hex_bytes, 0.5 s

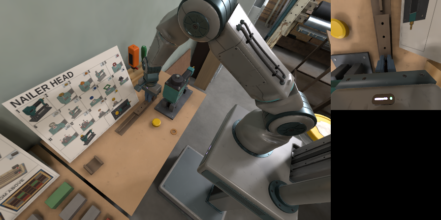R 5 620 526, -1 100 -1, -85 0 52, 8. Base. Camera 650, 13 79 59, 99 -16 0

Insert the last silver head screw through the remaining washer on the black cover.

80380B3B880F7EDA1BF1A800800800
